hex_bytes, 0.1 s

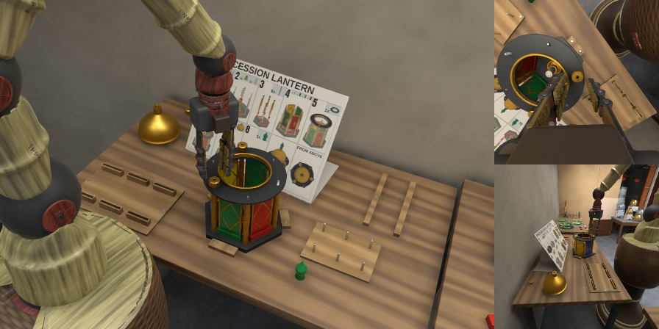R -45 715 830, -1 100 0, -91 0 -42, 40. Base. Camera 929, 3 65 76, 100 -4 0

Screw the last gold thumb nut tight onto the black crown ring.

6C879B8028098016FEA72800800800
